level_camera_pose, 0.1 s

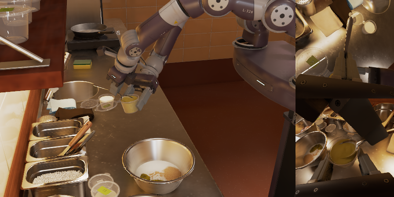R -58 533 996, -43 48 -76, -83 12 54, 57. L -115 489 1021, -32 87 39, 55 -17 82, 6. Camera 676, 0 46 89, 100 0 0
R486633499457548424417512554057 L471622505468587539555483582006

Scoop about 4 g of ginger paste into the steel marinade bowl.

R486633499457548424417511554051 L471623505469587539555483582000
